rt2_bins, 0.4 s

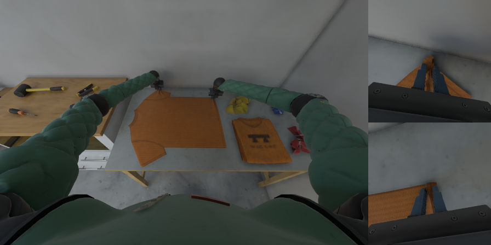R 964 -256 817, 34 0 -94, 0 -100 0, 16. L 1083 234 817, 42 -1 -91, -1 -100 0, 16. Base. Head 0 53. Camera 140 -1 1553, 60 0 -80, 0 -100 0

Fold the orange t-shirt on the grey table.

0 128 128 128 127 127 128 233 128 128 128 128 128 129 231 128 128 128 128 128
